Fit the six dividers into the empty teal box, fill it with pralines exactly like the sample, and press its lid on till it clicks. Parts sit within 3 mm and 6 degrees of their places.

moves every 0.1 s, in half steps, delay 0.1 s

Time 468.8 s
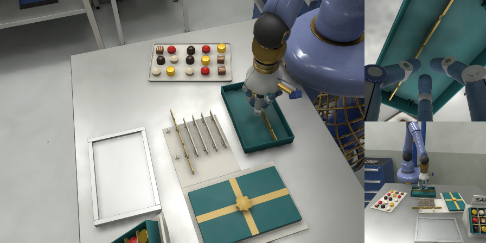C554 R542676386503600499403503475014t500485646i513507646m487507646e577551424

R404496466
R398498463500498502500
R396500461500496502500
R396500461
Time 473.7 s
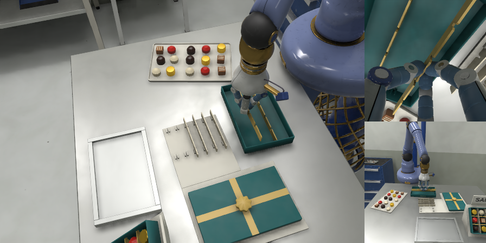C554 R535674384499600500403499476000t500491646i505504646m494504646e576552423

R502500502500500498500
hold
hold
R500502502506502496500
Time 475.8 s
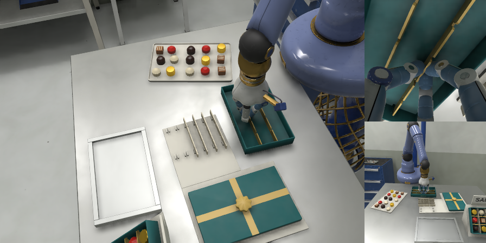C554 R536684384503600502403503477000t500490646i506504646m494504646e570556419

Rt500499500i501500500m499500500
Rt500499500i501500500m499500500
Rt500498499i502500499m498500499
Rt500498499i502501499m498501499
Rt500495500i505503500m495503500
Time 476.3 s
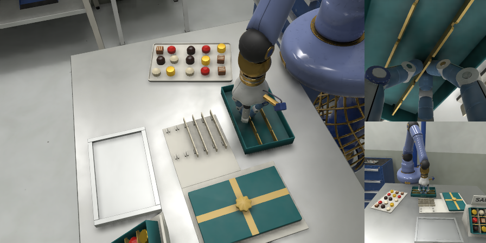C554 R536684384503600502403503477005t500488646i508505646m492505646e570556419

Rm495502501
Rt500498501i504502501
hold
R500492500t500501500
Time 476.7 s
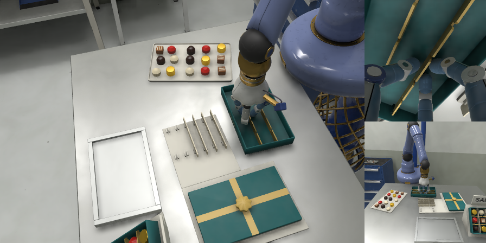C554 R536684384503600502403503477014t500484647i512508646m488507647e570556419

R500482500
R494470498
R484462494
R468464488500498500500
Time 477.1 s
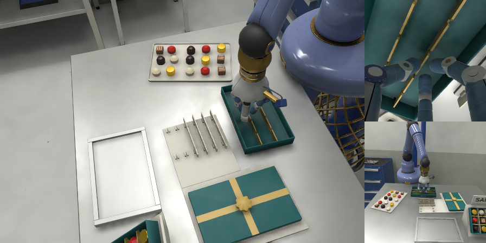C554 R535679384503600501403503477014t500484647i513508646m487507647e572555420

R448476480500496500500
R428488472500496502500
R416494466500496502500
R410498464498496502500
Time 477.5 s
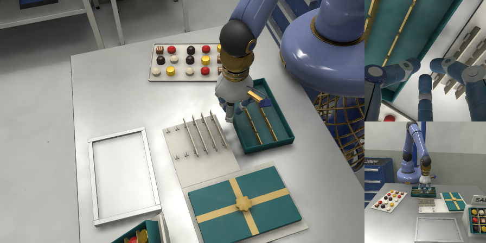C554 R523674379502600502403502475014t500484647i513508646m487507647e569557420

R408500464498496502500
R414500466498496504500
R424500470
R444502476498498504500
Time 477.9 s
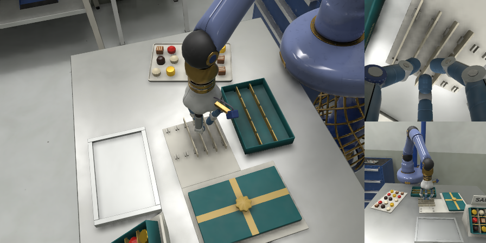C554 R504674371501600501404502472014t500484647i513508646m487507647e558567415

R462506484498498502500
R480506492498498502500
hold
hold
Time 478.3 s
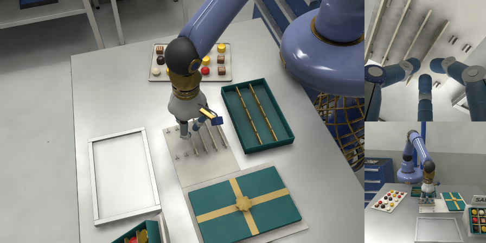C554 R497675368501600500404500471014t500484647i513508646m487507647e553574413

hold
R500520500
R498538500
R498536500
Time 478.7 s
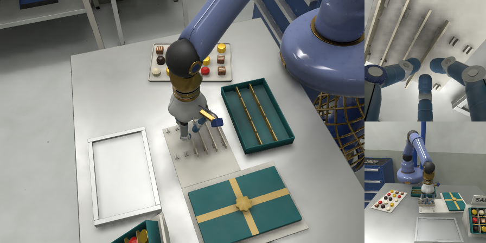C554 R497678368500600500404500471014t500484647i513508646m487507647e553574412

R500524500
hold
R500504500
hold
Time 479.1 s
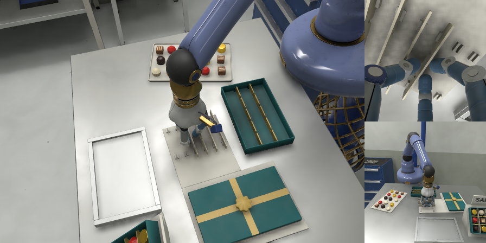C554 R496683368500600500404500471014t500484647i513508646m487507647e551577411

hold
Rt500503500i498498500m503498500
Rt500505500i496497500m505497500
Rt500505500
Rt500505500i496497500m505497500
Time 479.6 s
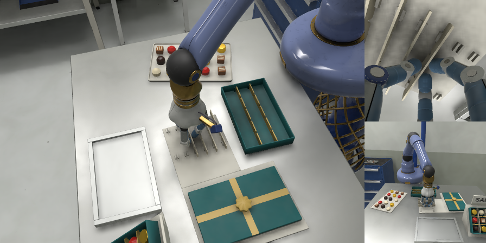C554 R496683368500600500404500471010t500487647i511507647m489506647e551577411

Rt500501500i496497500m501499500
Ri495497499
Rt500502499i496498499m502498499
Rt500508496i494497496m509495495
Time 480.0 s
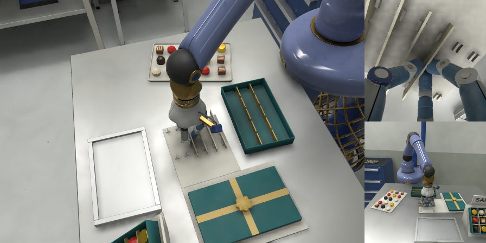C554 R496683368500600500404500471004t500488648i508505647m492505648e551577411

Rt500513494i490493493m515491491
Rt500515492i486490489m517489488
R500498500
R500490500m515490489
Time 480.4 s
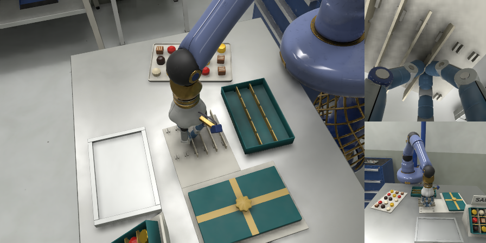C554 R496683368500600500404500471000t500491647i506504646m494504646e551577411

R500480500
R500470502
R502466502500498500500
R516470500500486500500
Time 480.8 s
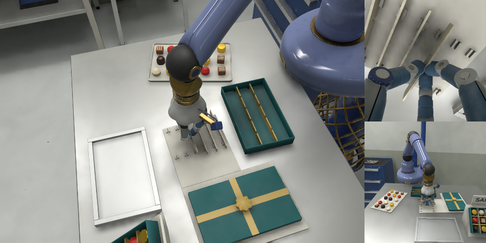C554 R496679368500600500404500471000t500491647i506504646m494504646e552575412

R532478500502470500500
R552484502502452500500
R568490502500440500500m514489490
R578494502500436500500
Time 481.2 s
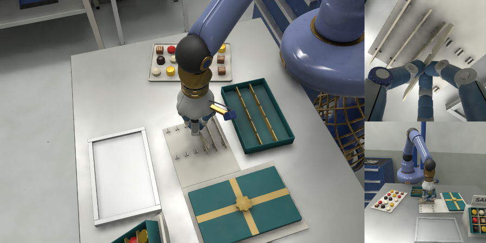C554 R503674368500600500413500451000t500491647i506504646m494504646e556569415

R586498502500434498500
R588500500502434498500i485491490m516490489
R588500502502432498500
R586500502502434498500
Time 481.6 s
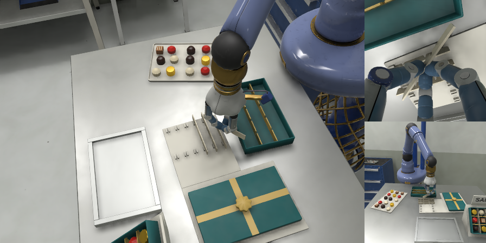C554 R521673369499600500447499415000t500491647i506504646m494504646e563561419

R584500502500434498500
R576500502500434498500
R562500502500436500500
R544504500500448498500
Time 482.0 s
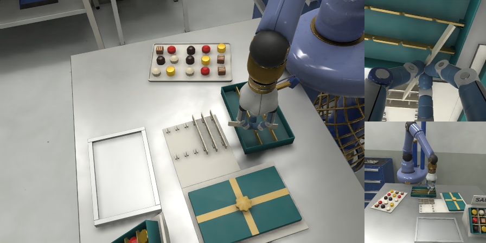C554 R539673369499600500494500400000t500491647i506504646m494504646e569555422

R528510500502462498500
R512508500502480498500
hold
hold
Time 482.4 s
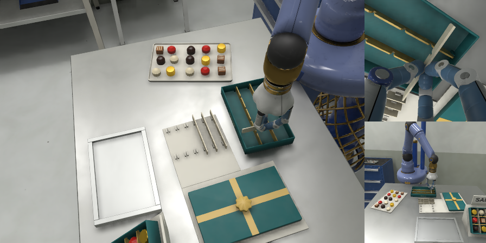C554 R546675369500600500524500403000t500491647i506504646m494504646e570555423

hold
R498502500500502508500
R496504500500502516500
R500504500498502516500
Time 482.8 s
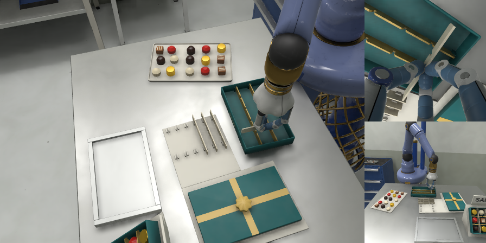C554 R546675369496600500524501403000t500491647i506504646m494504646e571555422

R502506500498500514500
R506504502
R508502502500500502500
R504506502502502490500
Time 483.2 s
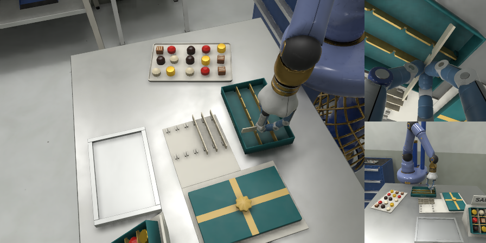C554 R546676369489599499523502403000t500491647i506504646m494504646e575553420

R498512500504500482500
R494516498504498482500
R494516498502500490500
R498516500500500496500
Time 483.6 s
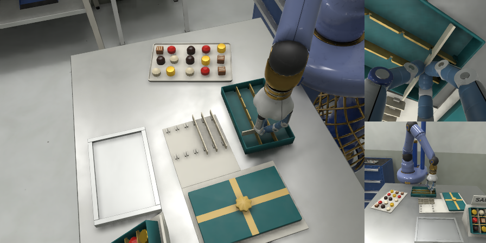C554 R546679369499600502523502403000t500491647i506504646m494504646e569556420

R500514500
R500508500
hold
hold
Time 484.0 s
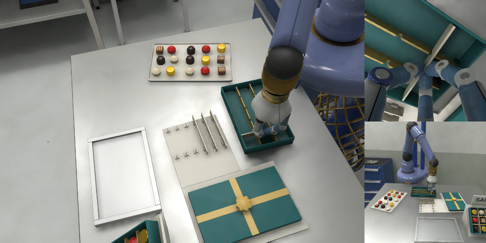C554 R546681369500600502524502403000t500491647i506504646m494504646e567558419

hold
Rt500510495i489493493m512493492
Rt500504499i496498498m504497498
Rt500499500i501500500m499500500
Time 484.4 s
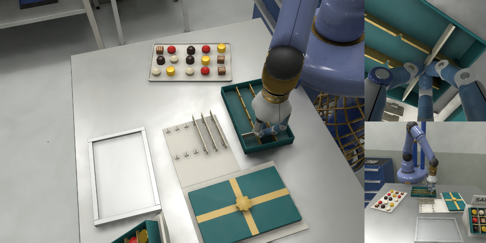C554 R546681369500600502524502403000t500490647i506504646m494504646e567558419

Rt500499500i501501500m499500500
Rt500498499i501501499m499501499
Rt500498499i502501499m498501499
Rt500495499i505502500m495503500
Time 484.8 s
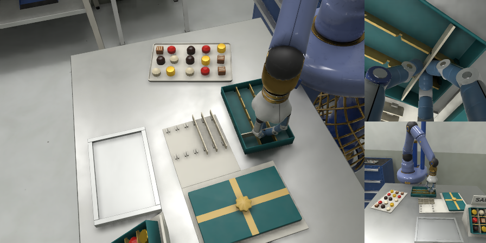C554 R546681369500600502524502403005t500488647i508505646m493505646e567558419

Rt500496500m495502501
Rt500498500i504502501
Rm498501500
R500498502t500501500
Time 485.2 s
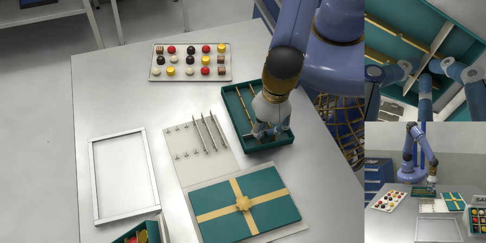C554 R546681369500600502524502403014t500484647i512507646m488507647e567558419

R500488502m499500500
R498478500500502500500m499500500
R492472500500514500500
R480474500500530500500
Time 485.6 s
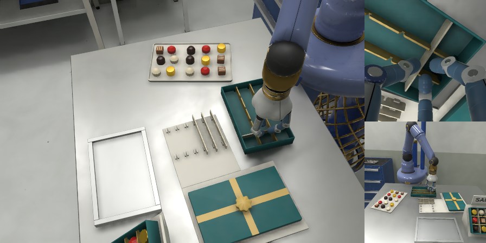C554 R546678369500600502522502402014t500485646i513508646m487508647e568557420

R462480502500546500500
R446488502500560500500
R432494502500566500500
R424498502500566502500
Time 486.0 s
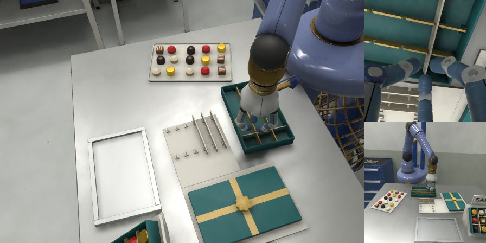C554 R536674370501600502484502401014t500485646i513508646m487508647e568557421

R420500502500566502500
R420500502498566502500
R420500502498566502500
R422500502498566502500
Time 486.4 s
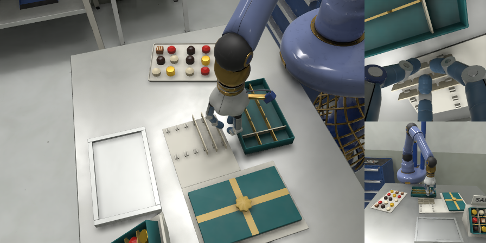C554 R519674370501600501439502421014t500485646i513508646m487508647e563562418

R430500502500566502500
R442500502500564502500
R460502502498552504500
R474504502498538504500
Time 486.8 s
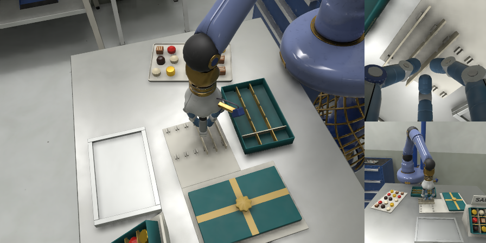C554 R505674370501600501409501459014t500485646i513508646m487508647e557568415

R488502500498520502500
hold
hold
R502500500
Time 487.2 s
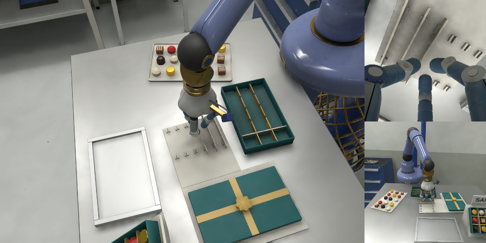C554 R502675370500600500404500471014t500485646i513508646m487508647e557569414

hold
hold
R502520500
R502538500
R500536498
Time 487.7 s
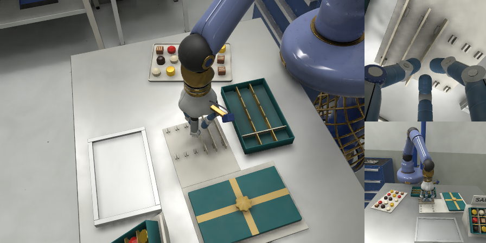C554 R503677370500600500404500471014t500485646i513508646m487508647e556570414

R500524500
R500512500500500500500
hold
hold
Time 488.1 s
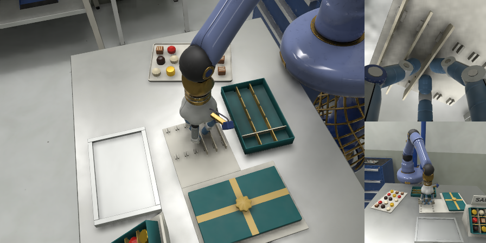C554 R503683370500600500404500471014t500485646i513508646m487508647e554572412

hold
Rt500505500i496497500m504498500
hold
Rt500505500i496497500m504497500
Rt500505500i495497500m505497500
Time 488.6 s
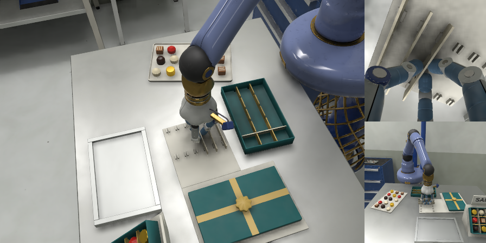C554 R503683370500600500404500471007t500489647i510506647m490506647e554572412

Rt500500499i499500500m505497500
Rt500499499m505497499
Rt500505498i495496497m504497497
Rt500512496i489493494m508494494
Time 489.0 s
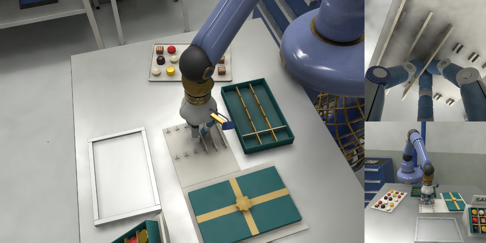C554 R503683370500600500404500471004t500488647i509505647m493505647e554572412

Rt500516493i484490490m513491490
Rt500515492i484490489m514490489
R500494502i485490490
R500486502i486490490
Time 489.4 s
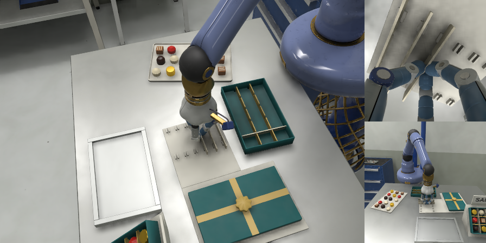C554 R503683370500600500404500471000t500491647i506505646m494504646e554572412

R500476500t500513493
R500466500
R506466502500492500500
R518472504500478500500
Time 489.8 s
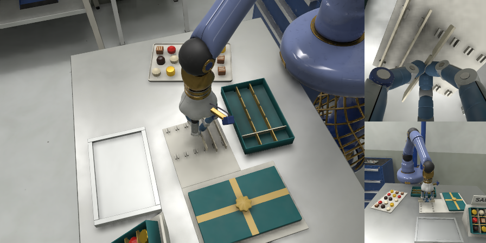C554 R503677370500600500405500470000t500491647i506505646m494504646e556570413

R534478508502462500500i486489490m513489491
R550486512502446500500
R562492514500438500500
R568496516500434498500
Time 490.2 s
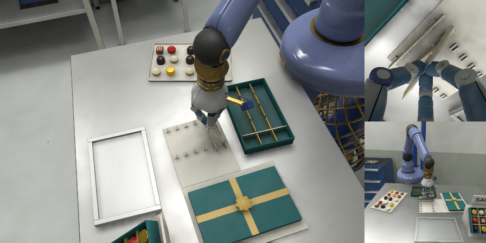C554 R512673372499600500419499441000t500491647i506505646m494504646e560564417

R572500518502434498500
R572500518502434498500
R572500516500434498500t500514492i487488490m512489490
R572500516500434500500
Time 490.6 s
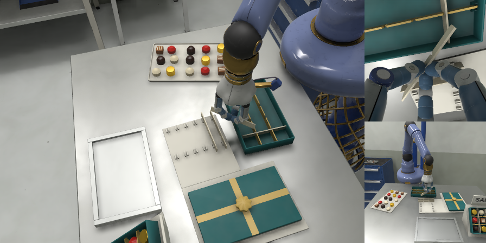C554 R527673376499600500458500409000t500491647i506504646m494504646e566557423

R568500516502434500500
R558500514502434498500
R544502510502442498500
R530508506500454498500
